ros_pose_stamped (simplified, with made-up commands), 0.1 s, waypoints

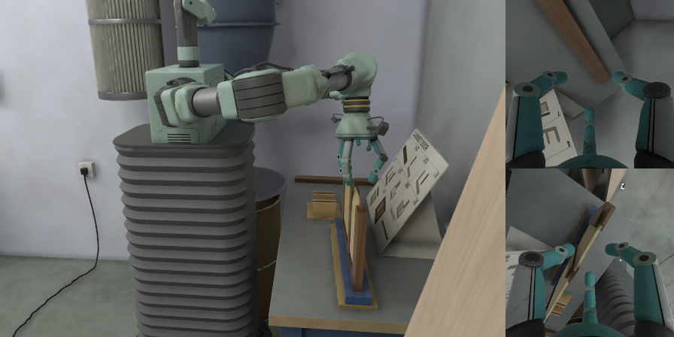R 498 -325 278, 2 -19 -98, -100 -1 -2, 54, tips 0 -35 146, 30 18 147, -31 18 147. L 585 383 164, 22 8 -97, 14 98 11, 76, tips 0 46 146, 40 -23 147, -39 -23 146. Base. Camera 382 -1265 600, -13 94 -31, 99 13 -2
right_pose: {position: {x: 0.4978, y: -0.3254, z: 0.2783}, orientation: {x: 0.707, y: -0.701, z: 0.074, w: 0.058}}
right_gripper: {position: 0.0543}
right_thumb: {thumb_x: 0.0000, thumb_y: -0.0346, thumb_z: 0.1464}
right_index: {index_x: 0.0304, index_y: 0.0175, index_z: 0.1468}
right_middle: {middle_x: -0.0310, middle_y: 0.0179, middle_z: 0.1468}
left_pose: {position: {x: 0.5846, y: 0.3835, z: 0.1638}, orientation: {x: 0.077, y: 0.990, z: 0.049, w: 0.107}}
left_gripper: {position: 0.0756}
left_thumb: {thumb_x: 0.0000, thumb_y: 0.0460, thumb_z: 0.1464}
left_index: {index_x: 0.0397, index_y: -0.0230, index_z: 0.1468}
left_middle: {middle_x: -0.0393, middle_y: -0.0230, middle_z: 0.1464}
base: {forward: 0.0000, left: 0.0000, turn_left: 0.000}

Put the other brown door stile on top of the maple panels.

right_pose: {position: {x: 0.4987, y: -0.3254, z: 0.2844}, orientation: {x: 0.705, y: -0.703, z: 0.074, w: 0.059}}
right_gripper: {position: 0.0546}
right_thumb: {thumb_x: 0.0000, thumb_y: -0.0347, thumb_z: 0.1463}
right_index: {index_x: 0.0310, index_y: 0.0181, index_z: 0.1468}
right_middle: {middle_x: -0.0309, middle_y: 0.0180, middle_z: 0.1468}
left_pose: {position: {x: 0.5503, y: 0.3969, z: 0.1093}, orientation: {x: 0.061, y: 0.997, z: 0.021, w: 0.047}}
left_thumb: {thumb_x: 0.0000, thumb_y: 0.0457, thumb_z: 0.1465}
left_index: {index_x: 0.0397, index_y: -0.0228, index_z: 0.1466}
left_middle: {middle_x: -0.0395, middle_y: -0.0232, middle_z: 0.1464}
base: {forward: -0.0001, left: 0.0000, turn_left: 0.000}
